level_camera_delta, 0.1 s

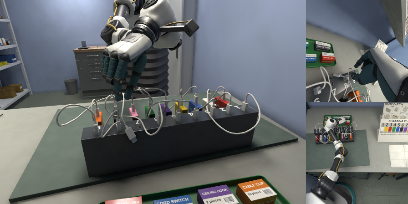R -68 134 366, -23 96 -17, -47 -26 -84, 6, tips 15 31 125, 16 62 126, 6 44 74, -10 40 66, -21 40 59. Base. Camera 347, -1 39 92, 100 2 0

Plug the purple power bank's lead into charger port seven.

R497512495505509492499t500500500i500500500m500500500r500500500l500500500 B500500500
